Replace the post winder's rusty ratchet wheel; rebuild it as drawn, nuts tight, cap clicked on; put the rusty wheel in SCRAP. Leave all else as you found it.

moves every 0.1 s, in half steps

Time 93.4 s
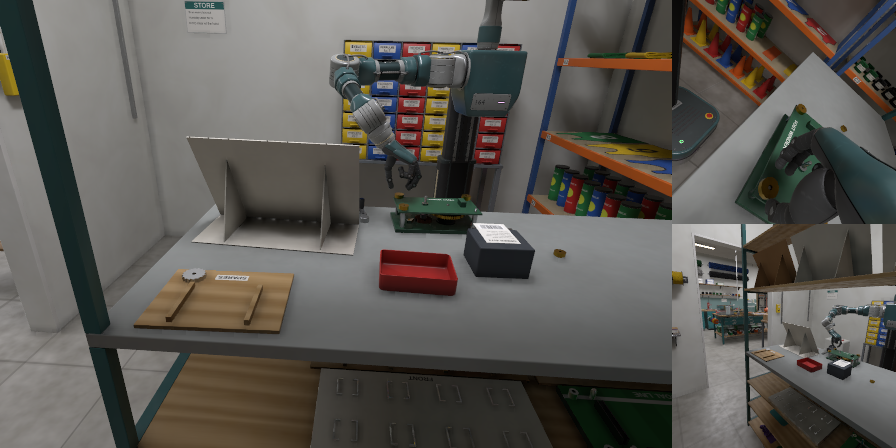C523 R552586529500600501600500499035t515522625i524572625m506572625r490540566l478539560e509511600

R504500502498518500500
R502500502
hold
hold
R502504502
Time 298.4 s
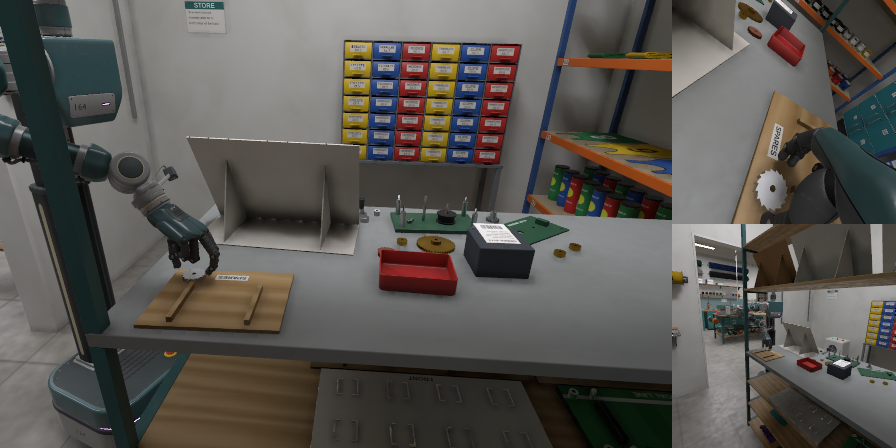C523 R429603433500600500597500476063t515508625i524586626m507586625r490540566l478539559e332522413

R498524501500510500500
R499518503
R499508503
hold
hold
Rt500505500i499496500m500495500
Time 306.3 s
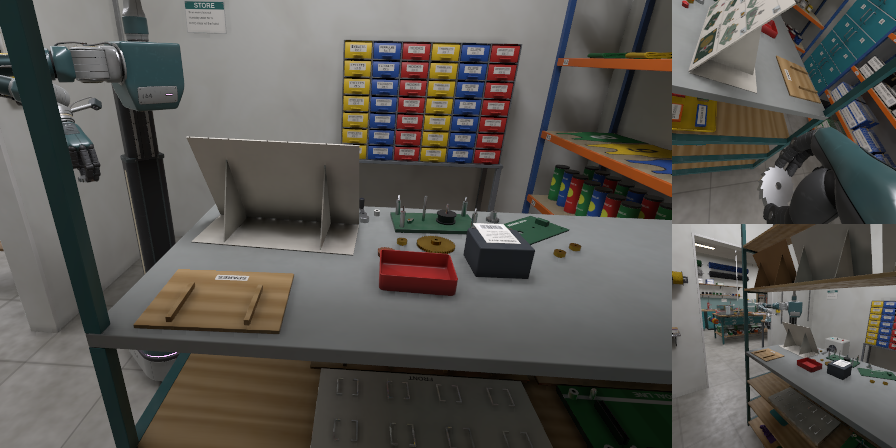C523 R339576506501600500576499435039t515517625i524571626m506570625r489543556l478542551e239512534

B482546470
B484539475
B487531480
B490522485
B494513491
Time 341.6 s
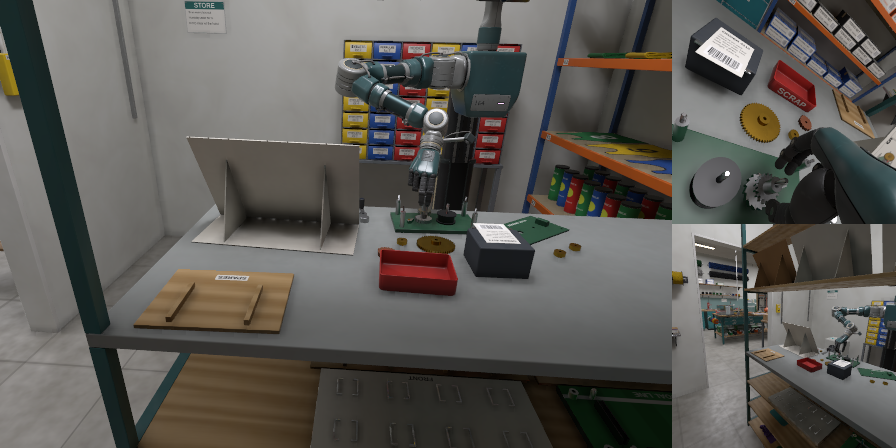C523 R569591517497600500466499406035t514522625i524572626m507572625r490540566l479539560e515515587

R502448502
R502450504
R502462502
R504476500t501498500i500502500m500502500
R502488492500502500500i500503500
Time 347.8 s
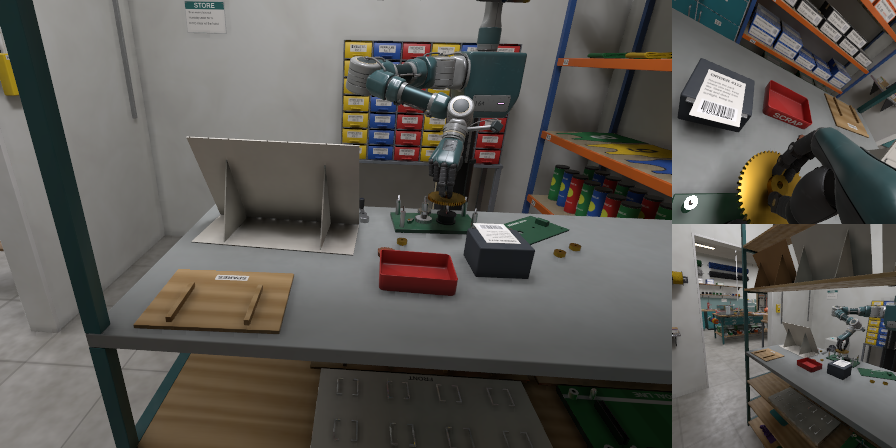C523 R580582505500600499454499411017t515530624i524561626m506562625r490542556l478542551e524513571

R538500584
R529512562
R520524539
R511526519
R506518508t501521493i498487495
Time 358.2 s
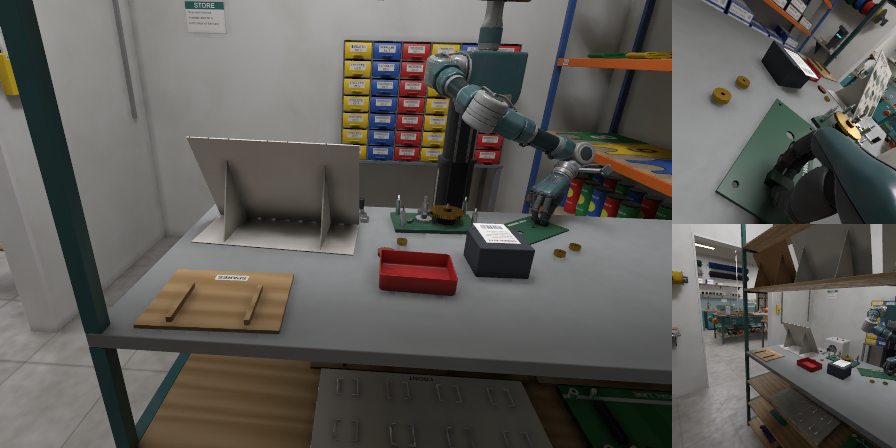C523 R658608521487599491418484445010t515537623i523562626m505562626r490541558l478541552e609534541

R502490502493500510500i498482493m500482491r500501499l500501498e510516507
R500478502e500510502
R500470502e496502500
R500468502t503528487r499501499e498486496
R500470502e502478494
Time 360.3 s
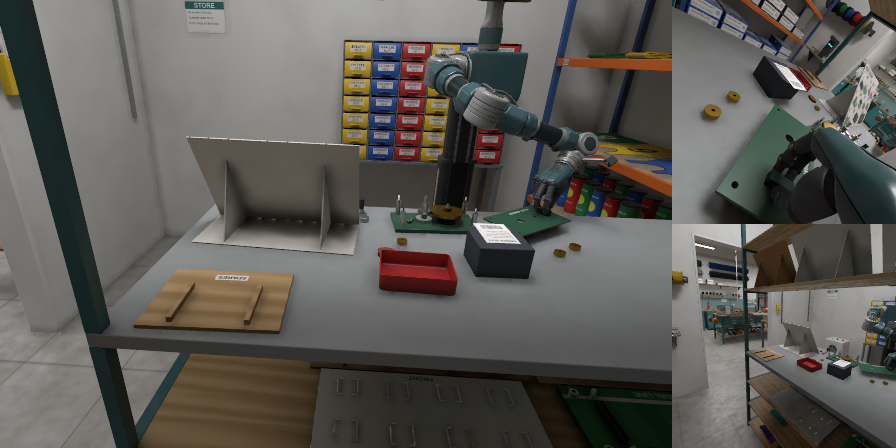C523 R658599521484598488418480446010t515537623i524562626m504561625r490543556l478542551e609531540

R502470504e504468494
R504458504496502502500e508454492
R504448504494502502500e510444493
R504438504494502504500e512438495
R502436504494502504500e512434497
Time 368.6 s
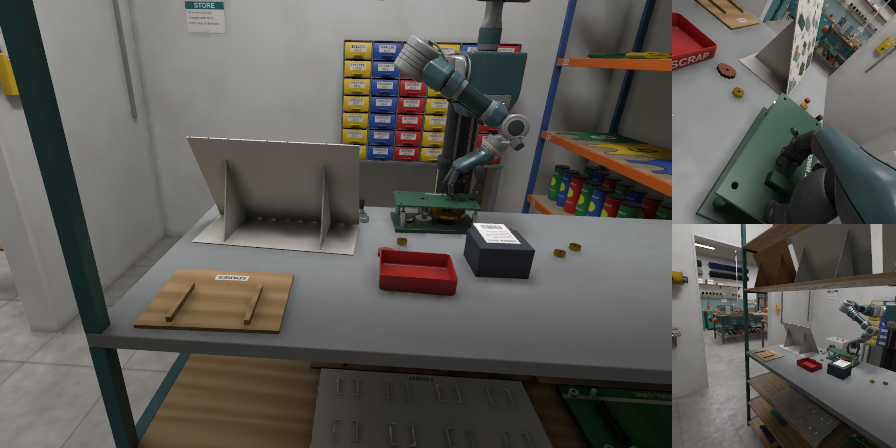C523 R594589517497600500400497505039t516520625i524575626m506573625r490540565l479539559e558500544

hold
hold
Rt500501500i500499500
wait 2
R502490504
R500484504498500498500
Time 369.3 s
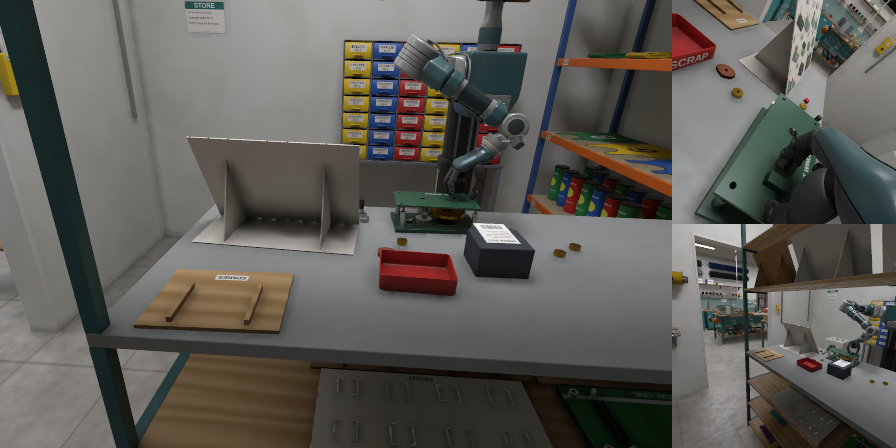C523 R594587517497600499400497505036t516521624i524572625m506572625r490540566l478539559e557500544

hold
R500500504500498498500t499503500i500498500m500497500
R500512504t499505500i500496500m500495500
R500518502i500496500m500495500
R502512502t500504500i500496500m500494500
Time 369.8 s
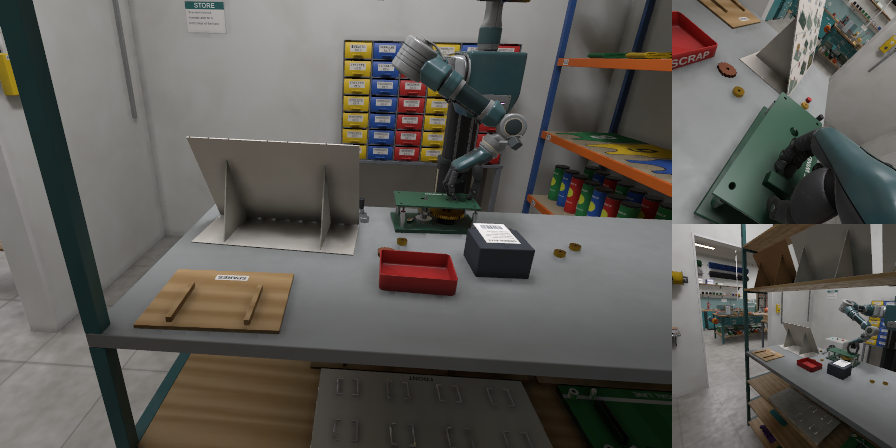C523 R594589517498600499400498505028t514525624i524568625m506568626r490540566l478539559e556500545

Rt500504500i500496500m500494500
Rt501504500i500496500m500494500
R500504502500500502500t500504500i500496500m500494500
Rt500505500i500496500m500494500
Rt500506500i500495500m500500499
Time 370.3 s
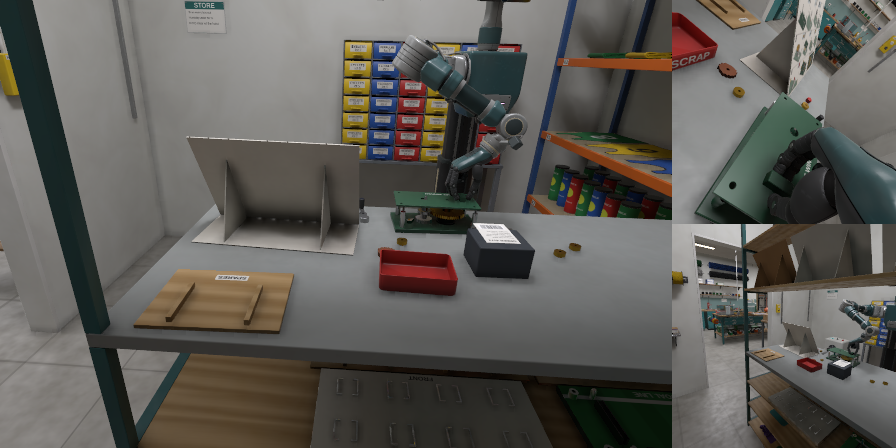C523 R594589517498600499400498504018t515529625i524562625m506560626r490540566l478539559e556500545

Rt500506500i500495500
Rt500507499i500495500
Rt500508499i500500499
Ri500500499
Rt501508498i499494498m500498499
Rt502520493i498487497m499492497r500500498l500500498
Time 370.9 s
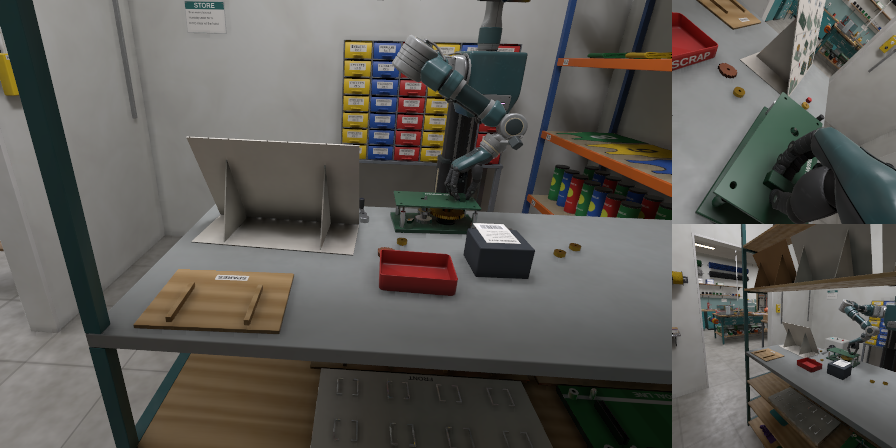C523 R594589517498600499400498504014t514533625i524561625m506562625r490540566l478539559e556500545

R500504504t504530486i497481493m499486493r500500497l501500497
R502504504500500504500t505533484i496480492m499485493
R502504502501500510500r500500497l501501497
R504504502501500514500r500500497
R504504502501502518500l501501498
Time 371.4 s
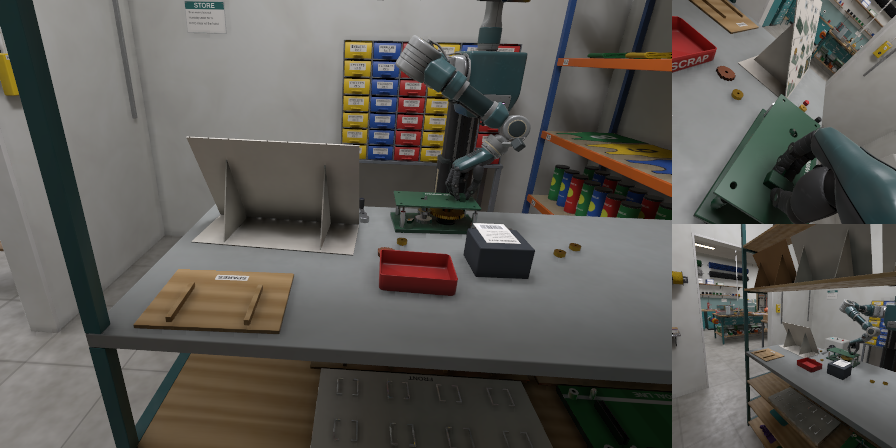C523 R594589517493600499400493505010t514535624i524560626m506560625r490540562l479540555e559500544

R504504504501500518500i497480492r500500497l500500498
R504502504501498518500
R506500504501496514500t504531486i496478491m500484492r500501497l500500498
R506496502501494512500e526496491
R508494502501494510500
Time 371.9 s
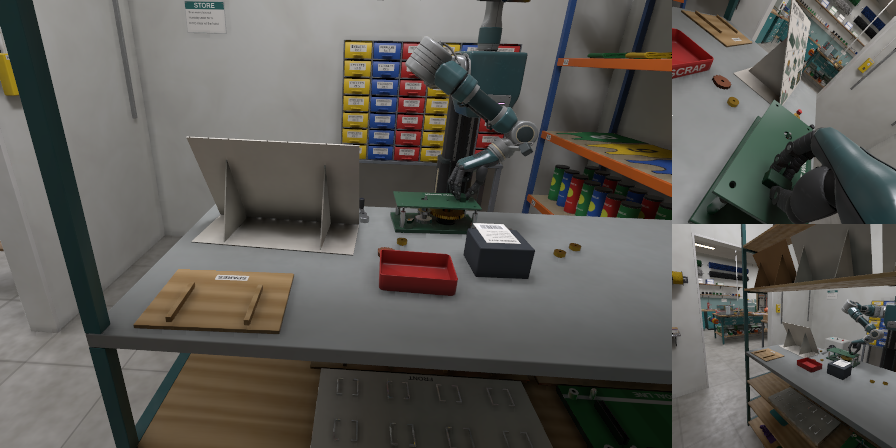C523 R595588517482598499402482502010t516536624i528560626m508561626r490541558l479540553e566500541

R508492502502494508500t502530486m498483491r500501498l500501499
R508492502
hold
R504494502t504531485r499502499l500501499
hold
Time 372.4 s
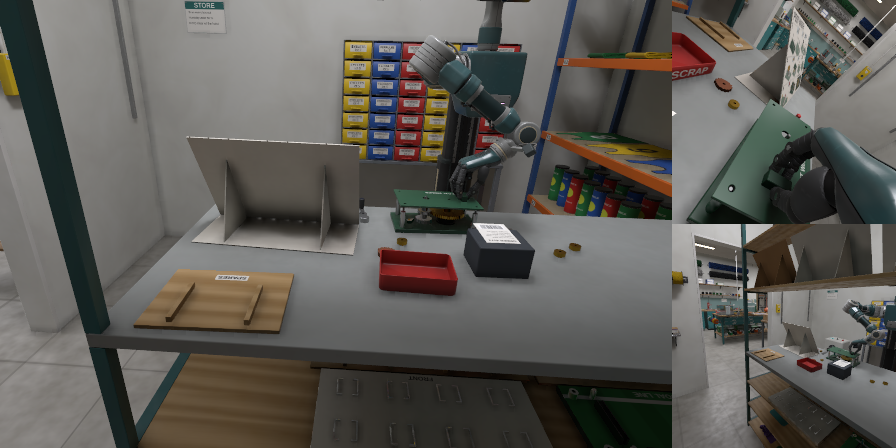C523 R595588517479598500402479500010t515535624i529559626m508561625r490542556l478541551e568500540

hold
R502496502498500502500
R500496502496502502500
R500494504494502502500t505531485i491478490
R500494504494502502500
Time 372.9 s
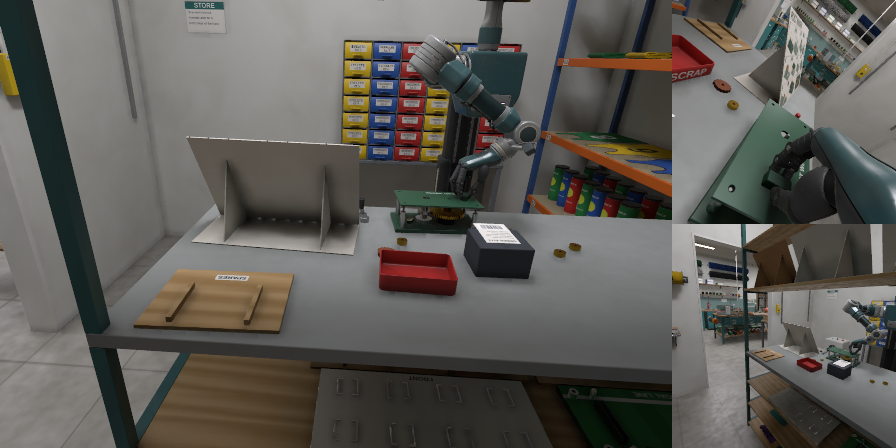C523 R595588517479598498402479502010t515535624i528560626m508561626r490543556l478542551e567500541

R502494504496502502500
R502494504496502502500
hold
hold
hold
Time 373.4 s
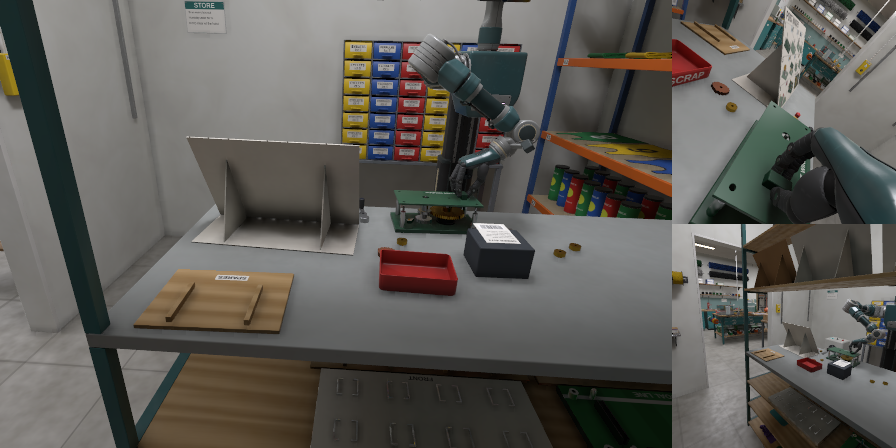C523 R595587517480598495402480503010t515536624i525560626m508561626r490543556l478542551e567499541

R502498502502500504500
R502500502502500506500
R502502502502500506500
R502504502
R502504502
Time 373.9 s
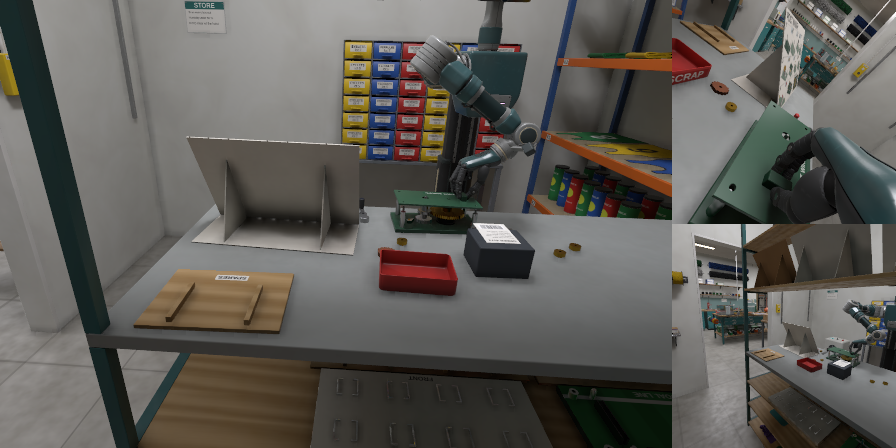C523 R595588517478597497403478503010t515536624i525560626m508561626r490543556l478542551e568500540

R502504502t507530486m497483490
R502502502
hold
hold
hold
R500500502502500504500
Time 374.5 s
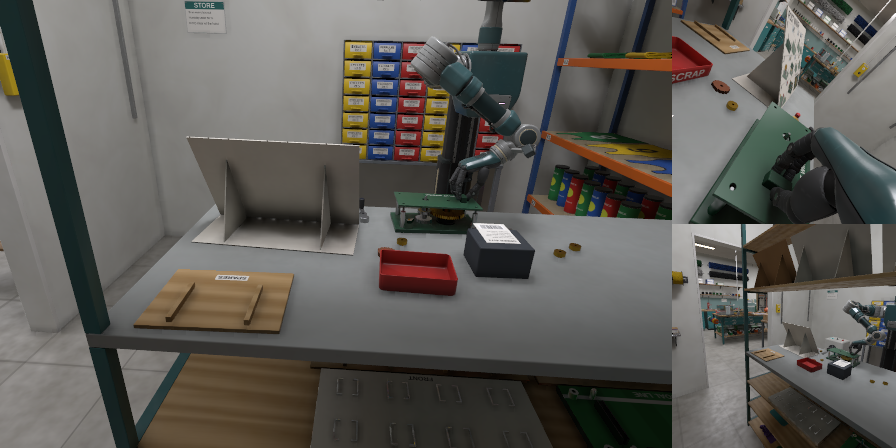C523 R595589517478597497403478503010t515535624i525560626m506561625r490543556l478542551e569501540

R500502502
R500506502502500504500
R500508502
R500508502500500502500
R500504502500500498500
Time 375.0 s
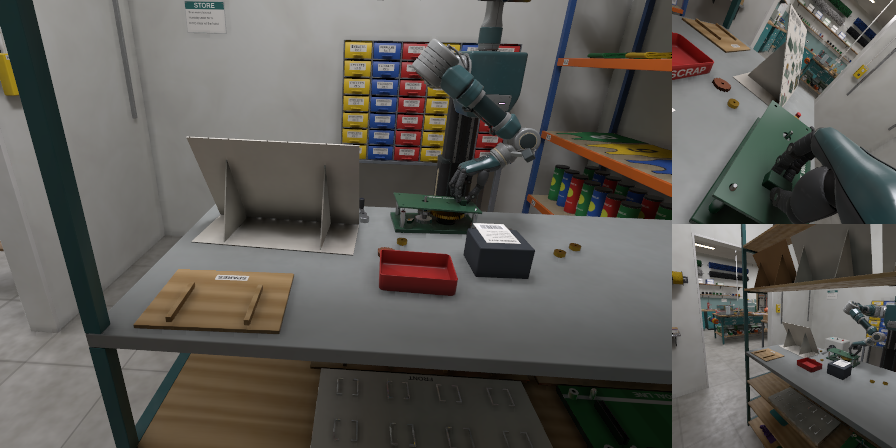C523 R595591517477597498403477502010t515535624i525559626m506560625r490543556l478542551e569502540

R498502502500500496500
R498502502500500494500
R498502502498500494500
R498500502498500494500
R498502502500500494500
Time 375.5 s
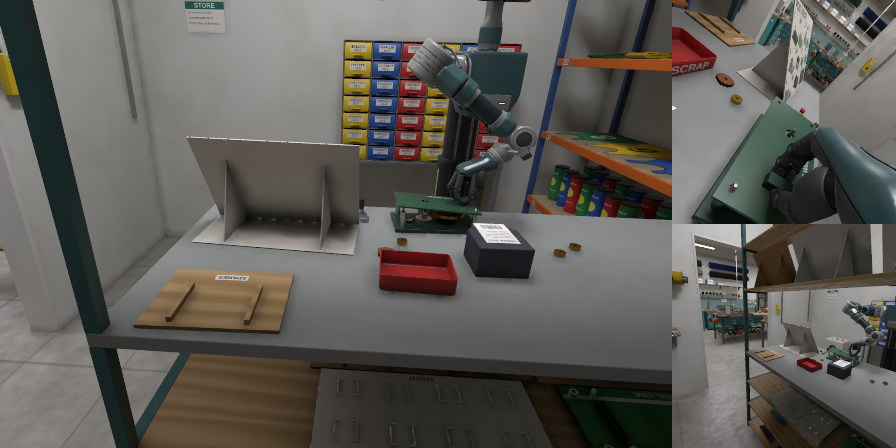C523 R595592517483598497401483502010t515534624i525558626m506559624r490543556l478542551e566502541

R498502502500502494500t507533485i495480491m499486493
R500502502
hold
R500502504500500500500
R500502504
Rt507533485i499481492
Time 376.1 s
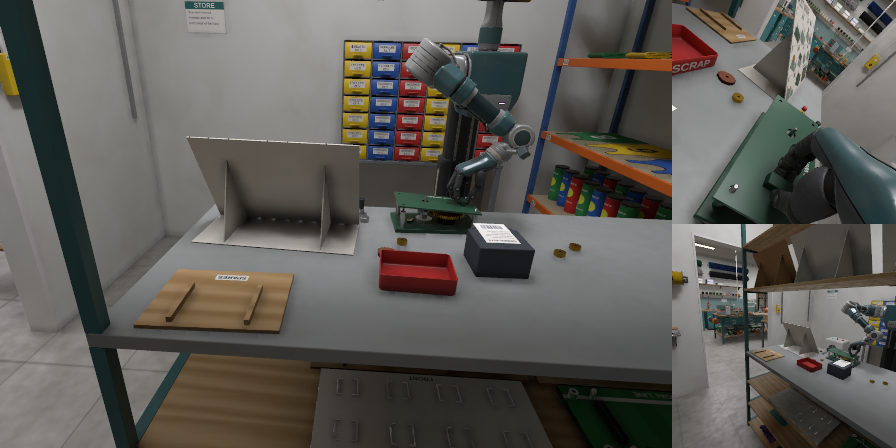C523 R595592517485599497401485502010t514534624i521558625m505559624r490543556l478542551e565502541

R502500504500500504500
R504500504500502506500
R504498502500502508500
R506498502499502510500
R508496502499500512500
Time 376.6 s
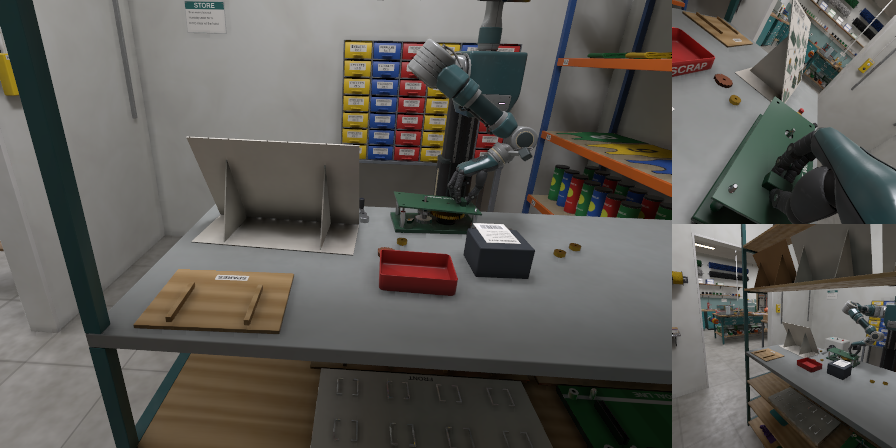C523 R595592517480598497402480503010t515534624i525558626m505559624r490543556l478542551e568503540

R508496502499500512500
R506494502499500512500t505533485i495480490
R506494502497500510500
R506494502
hold
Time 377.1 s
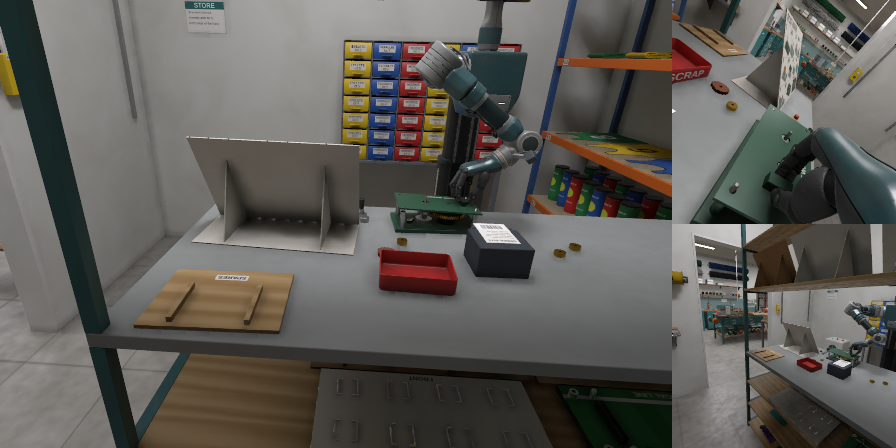C523 R595591517473596496404473503010t514534624i519559625m505560625r490543556l478542551e572503539

R506496504
R508496504500502500500
R506498502500502498500
R504498502500500496500t505531486i501479492m501484491
R504498502500500494500
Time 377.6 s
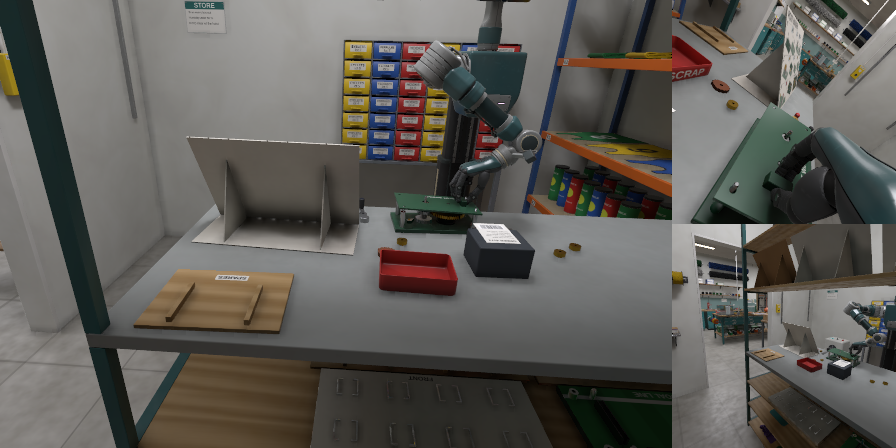C523 R596592517475597496403475503010t514535624i520560626m506560625r490543556l478542551e571503539

R502498502500500492500
R502500502500500492500
R502502502500500492500
R502500502500500492500
R500500502500500492500
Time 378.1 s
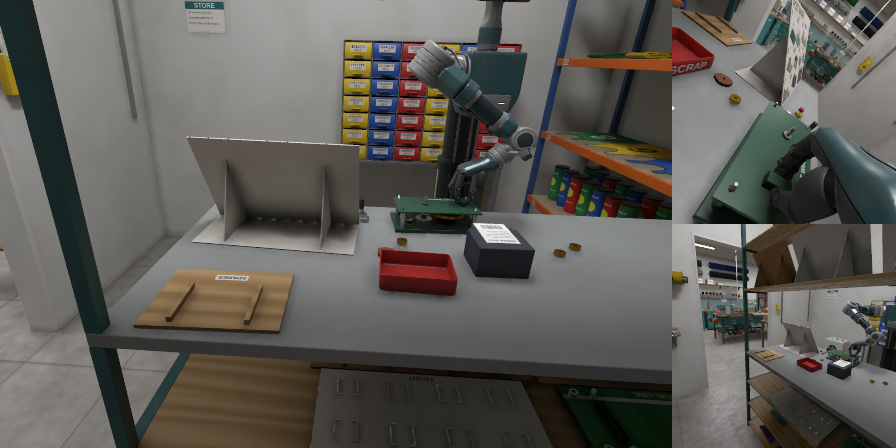C523 R595592517482598497402482504010t515534624i521559626m508560625r490543556l478542551e567503540

R500500502500500494500
R500500502500500494500
hold
hold
Rt502532485i499481491
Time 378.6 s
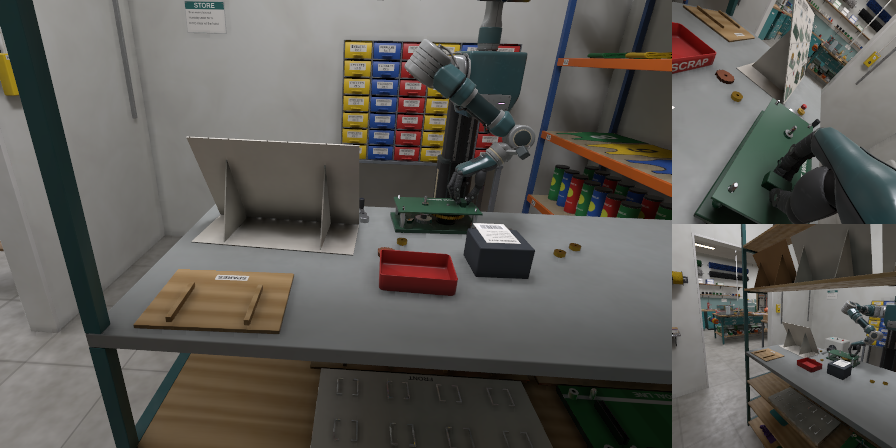C523 R595592517486599497401486504010t515534624i521559626m508559624r490543556l478542551e565503541

hold
hold
R502498500500498494500
R500498498503494488500i496482493
R500498498503494484500
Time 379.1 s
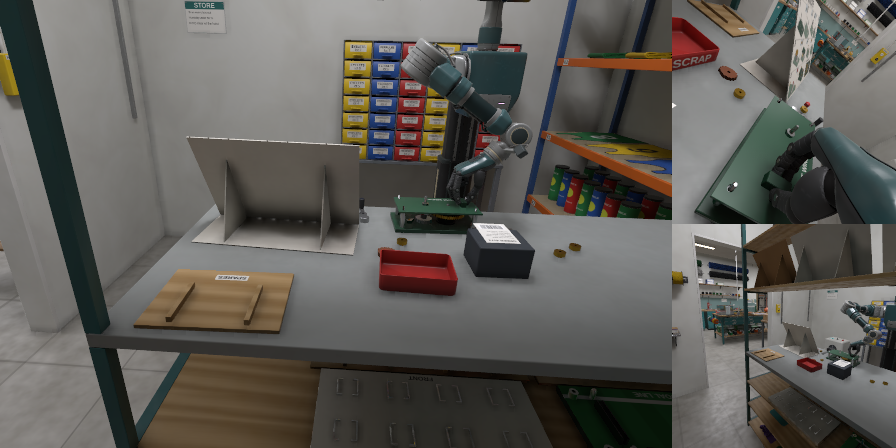C523 R595592517491600498400491502010t516534624i525558625m508559624r490543556l478542551e562502542

R500498498503494486500t501525490i497487495m498489495
R502498498502496492500t500509498i499495499m499496499
R502498498t500499500i500501500m500501500
Ri500501500m501502501
Rt500499499i500502499m501502500
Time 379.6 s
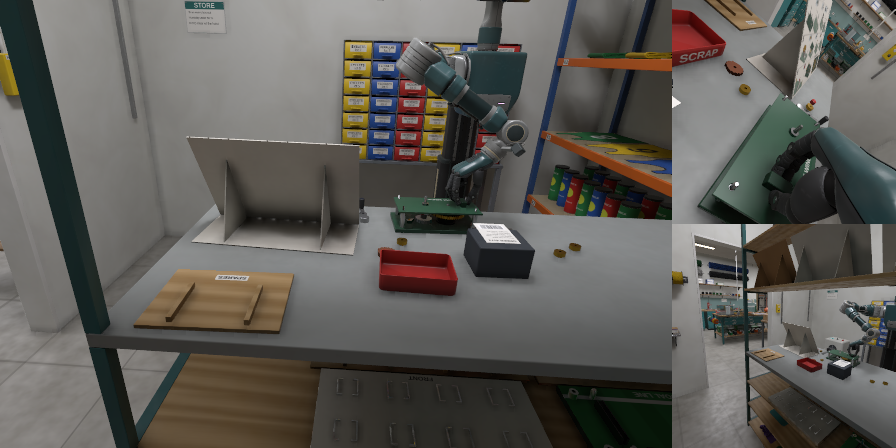C523 R595592517496600500400496500014t515531625i525561626m508561625r490543556l478542551e559502543

Rt501498500i500502500m500502500
Rt500494500i500506500m500506500r500499501l500499501
Rt500490500i500512499m499512500r500499502
Ri499510500r500498506l501498505
Ri499506500m499505501r500499504l501499504
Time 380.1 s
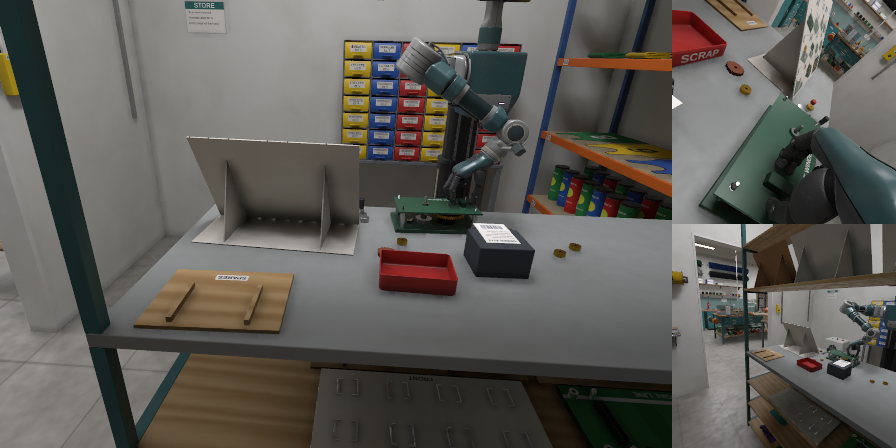C523 R595592517496600499400496500035t515522624i524572625m507573625r490541560l478540554e559502543

Rr500499507l501499506
hold
Rm499500500r500499503l500499504
Rr500500502
hold
Rr500500501l501500500
hold
R502498502
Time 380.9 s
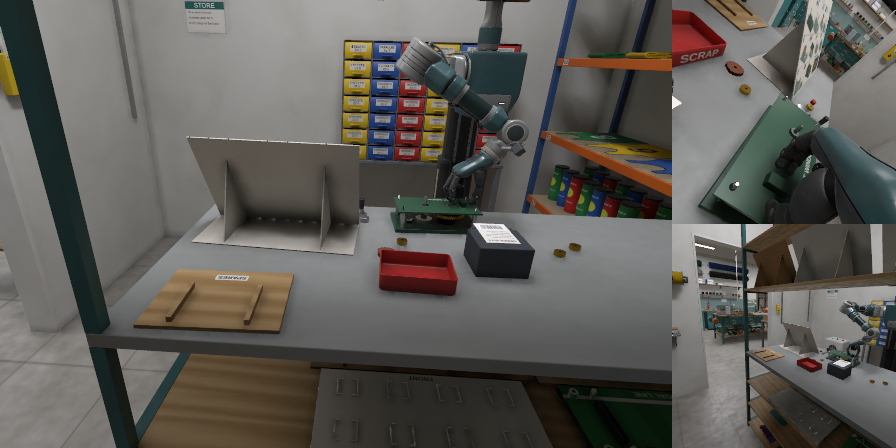C523 R595592517496600500400496500037t515521624i524573626m506573625r490540566l479539560e559502543

R502490502
R504476502t500501500i500499500m500499500
R506458498500496498500
R512450493500490498500
R533462474500470500500
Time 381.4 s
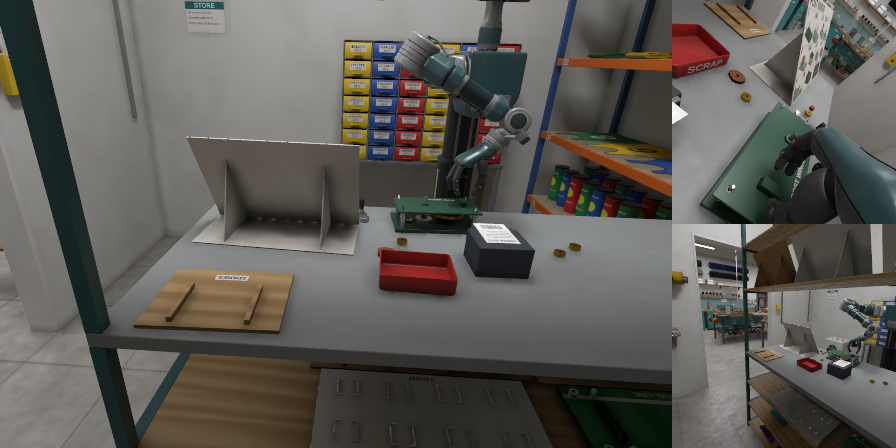C523 R596584515497600499400497494035t515522624i524572626m506572625r490540566l479539560e558497545

R554484457502448500500e537480488
R567496445502436500500
R569498444500434500500
R567498441500434500500
R567496441500434498500
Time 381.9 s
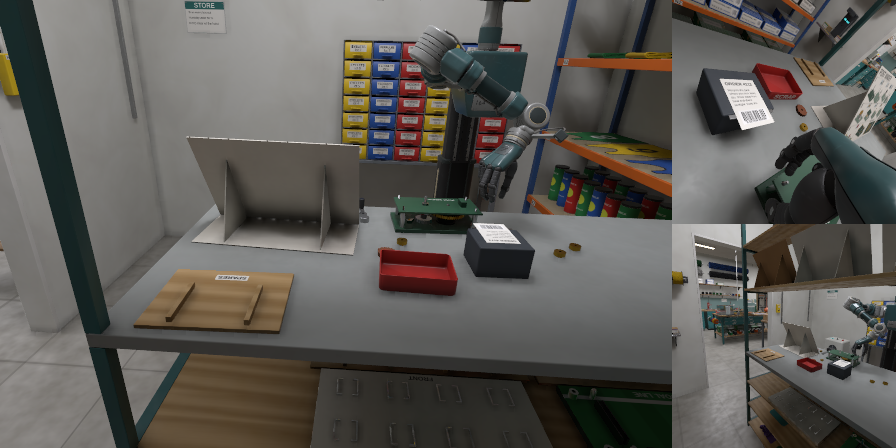C523 R613583501497600500419498441035t515522624i524572626m506572625r490540566l479539560e567494542

R567496441500434498500
R569498444498432498500
R569498444498432498500
R569498442500434498500
R567498441500434498500
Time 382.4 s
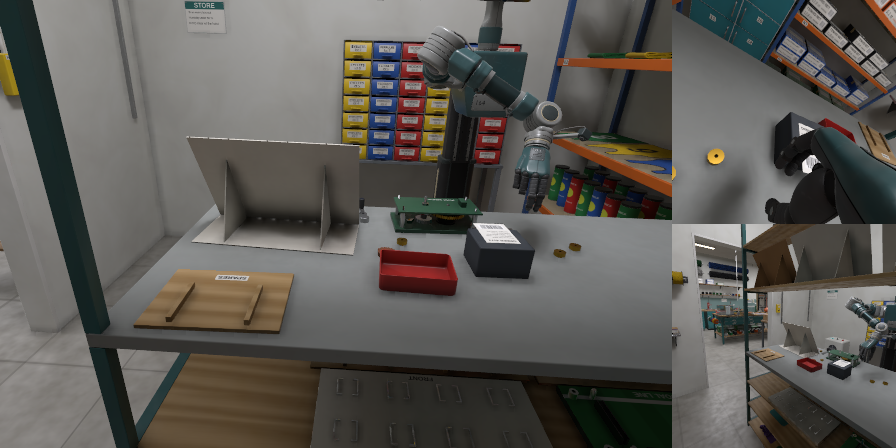C523 R631583485499600500466500406035t515522624i524572626m506572625r490540566l479539560e572494540

R567500443498434498500
R563504447498434498500
R557512453498438498500
R544534464498454498500
R529558475498474498500
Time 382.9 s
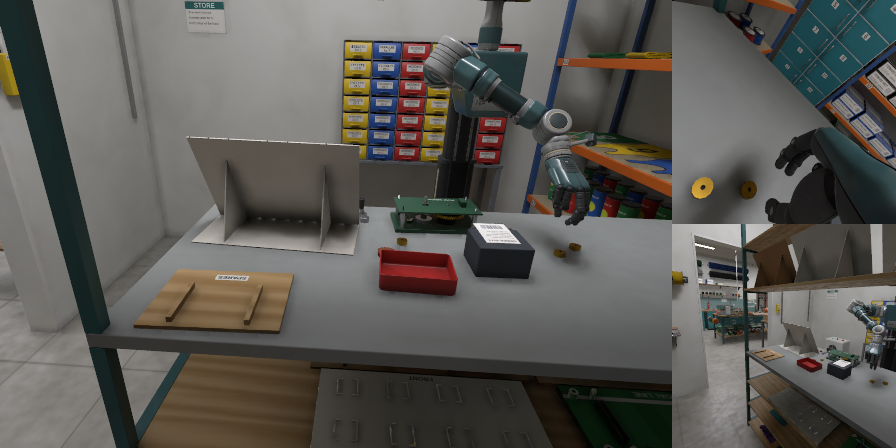C523 R645588473500600500516500401035t515522624i524572626m506572625r490540566l479539560e577500538

R517570489e526550491
R506570496e524546493
R502554502
R500534502
R502514504
